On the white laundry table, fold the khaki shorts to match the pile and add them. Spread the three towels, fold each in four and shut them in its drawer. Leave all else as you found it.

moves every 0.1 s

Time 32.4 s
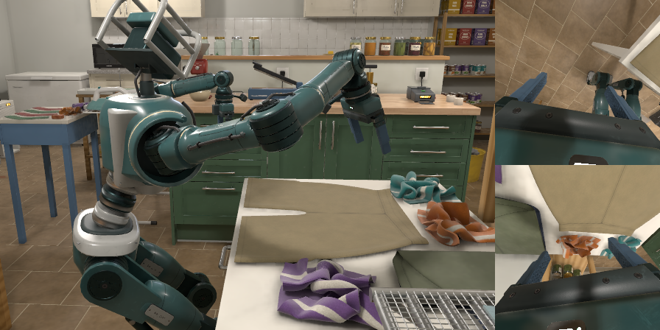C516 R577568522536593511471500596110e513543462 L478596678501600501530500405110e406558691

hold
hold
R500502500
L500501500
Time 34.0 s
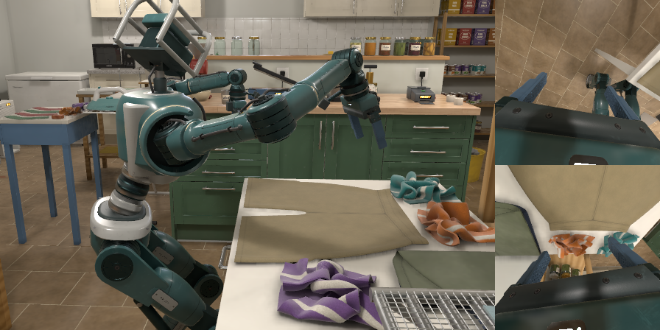C516 R579568535536593509477500597110e511543479 L490596696500600501524501403110e419558715

hold
hold
hold
R505508512500501499495 L503503489500501500495
R510517524500503498490 L506507479500503500490
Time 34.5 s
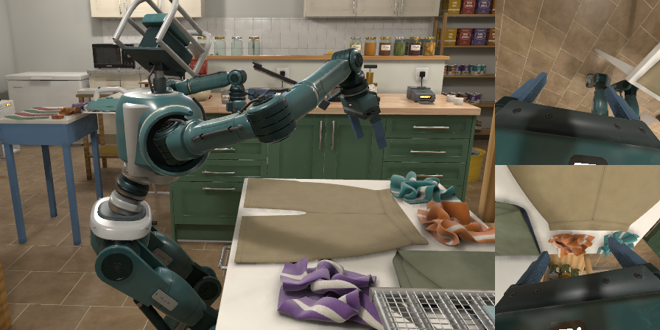C516 R580569537537592509477500597108e512543480 L491596694501600501524500403110e420558715

R512521528500504497500 L508509476500504500500
R512520527500503497496 L508508476500504500495
R511519527501503497500 L507507475499503500500
R511519527501503497495 L507508476499503500495
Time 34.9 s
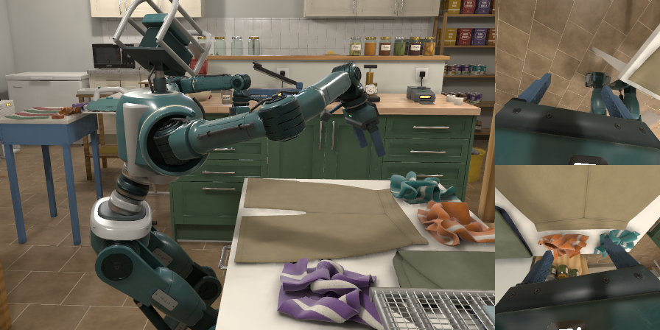C516 R585577548541591507482501598096e518544488 L494600685500600501518501402095e426553714

R511519528500503497500 L507508476500504500500
R512519528500503497495 L508507476500504500496e519493498
R512520527501503497500 L508507476499503500500
R511519527501504497495 L507508476499503500495
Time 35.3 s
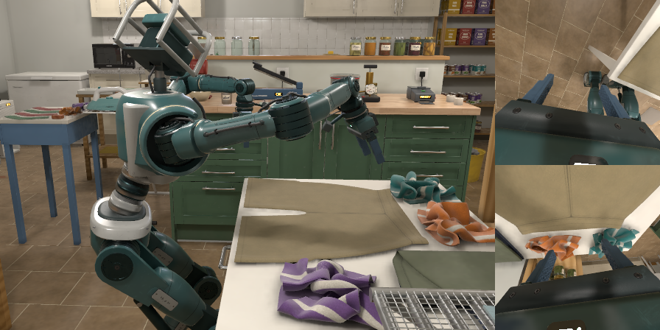C516 R590586560545589505487501599086e524547498 L497603674500600501513501401086e434549713

R511519527500503497500 L507508476500504500500
R511519527500503497495 L508508476500504500495
R512519527501503497500 L508508476500503500500
R511519527500503497496 L507508476499503500495
